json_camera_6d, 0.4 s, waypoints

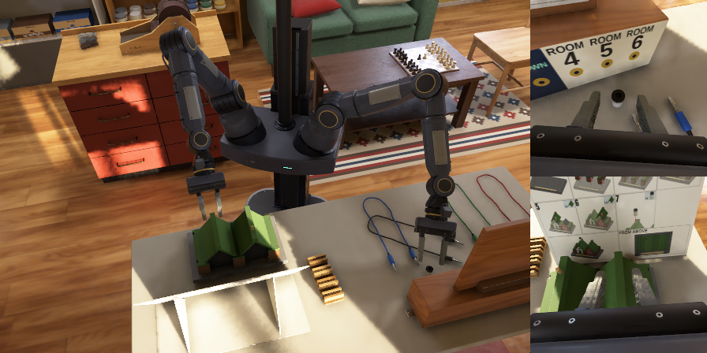R -157 114 1260, 20 97 -11, -97 18 -13, 36. L 499 249 1278, -15 99 -7, -97 -14 19, 50. Base. Camera 1148, -4 -71 -70
{"right": {"position": [-0.157, 0.114, 1.260], "rotation": [0.106, -0.129, -0.986, -0.975, 0.183, -0.128], "gripper": 0.036}, "left": {"position": [0.499, 0.249, 1.278], "rotation": [-0.179, -0.099, -0.979, -0.972, -0.137, 0.191], "gripper": 0.050}, "base": [0.000, 0.000, 0.000]}

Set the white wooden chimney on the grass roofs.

{"right": {"position": [-0.162, 0.067, 1.238], "rotation": [0.106, -0.128, -0.986, -0.975, 0.182, -0.128], "gripper": 0.036}, "left": {"position": [0.496, 0.283, 1.288], "rotation": [-0.178, -0.099, -0.979, -0.972, -0.136, 0.190], "gripper": 0.050}, "base": [0.000, 0.000, 0.000]}
